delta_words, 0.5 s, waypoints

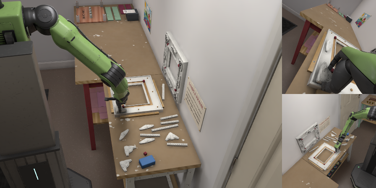R -87 1121 1204, 1 100 0, -3 0 100, 24, tips 15 20 124, 15 73 125, 7 44 63, -10 42 56. Base. Camera 1171, 2 64 77, 100 -3 0

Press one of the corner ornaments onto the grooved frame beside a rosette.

R left 4 down 7 away 2 tipaway 0 close 15t501514497i502485497m500500501r500500500 B500500500
